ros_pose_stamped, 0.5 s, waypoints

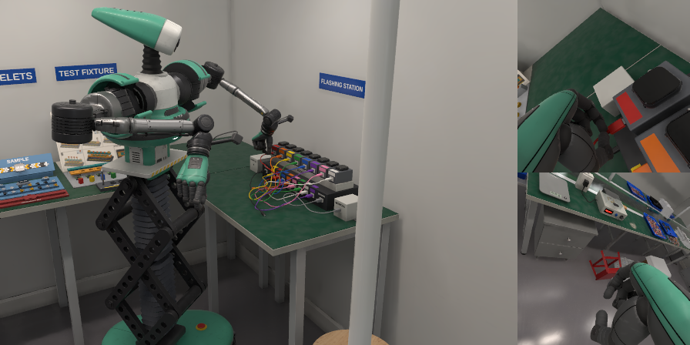R 375 -364 250, 0 0 -100, 26 -97 0, 8, tips 17 30 106, 18 64 108, 6 43 74, -10 40 66, -21 39 60. L 204 583 109, 7 3 -100, 77 -63 3, 0, tips 17 -39 107, 19 -52 109, 7 -45 63, -10 -43 56, -22 -42 51. Base. Camera 965 -1440 763, -35 88 -32, 93 37 0
right_pose: {position: {x: 0.3751, y: -0.3640, z: 0.2505}, orientation: {x: 0.992, y: 0.129, z: -0.001, w: 0.002}}
right_gripper: {position: 0.0084}
right_thumb: {thumb_x: 0.0173, thumb_y: 0.0302, thumb_z: 0.1063}
right_index: {index_x: 0.0176, index_y: 0.0642, index_z: 0.1078}
right_middle: {middle_x: 0.0065, middle_y: 0.0432, middle_z: 0.0738}
right_ring: {ring_x: -0.0103, ring_y: 0.0402, ring_z: 0.0658}
right_little: {little_x: -0.0212, little_y: 0.0389, little_z: 0.0597}
left_pose: {position: {x: 0.2040, y: 0.5827, z: 0.1093}, orientation: {x: -0.903, y: -0.427, z: -0.039, w: 0.000}}
left_gripper: {position: 0.0000}
left_thumb: {thumb_x: 0.0173, thumb_y: -0.0390, thumb_z: 0.1067}
left_index: {index_x: 0.0192, index_y: -0.0525, index_z: 0.1089}
left_middle: {middle_x: 0.0068, middle_y: -0.0445, middle_z: 0.0634}
left_ring: {ring_x: -0.0101, ring_y: -0.0428, ring_z: 0.0561}
left_little: {little_x: -0.0219, little_y: -0.0417, little_z: 0.0509}
base: {forward: 0.0000, left: 0.0000, turn_left: 0.000}

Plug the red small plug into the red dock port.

right_pose: {position: {x: 0.3752, y: -0.3641, z: 0.2504}, orientation: {x: 0.992, y: 0.129, z: -0.001, w: 0.002}}
right_gripper: {position: 0.0087}
right_index: {index_x: 0.0175, index_y: 0.0641, index_z: 0.1081}
right_middle: {middle_x: 0.0064, middle_y: 0.0431, middle_z: 0.0731}
right_ring: {ring_x: -0.0103, ring_y: 0.0403, ring_z: 0.0657}
right_little: {little_x: -0.0208, little_y: 0.0389, little_z: 0.0598}
left_pose: {position: {x: 0.2121, y: 0.5909, z: 0.1099}, orientation: {x: -0.903, y: -0.427, z: -0.039, w: 0.000}}
left_gripper: {position: 0.0004}
left_thumb: {thumb_x: 0.0212, thumb_y: -0.0629, thumb_z: 0.0885}
left_index: {index_x: 0.0240, index_y: -0.0295, index_z: 0.0888}
left_middle: {middle_x: 0.0068, middle_y: -0.0445, middle_z: 0.0642}
left_ring: {ring_x: -0.0103, ring_y: -0.0432, ring_z: 0.0565}
left_little: {little_x: -0.0215, little_y: -0.0417, little_z: 0.0509}
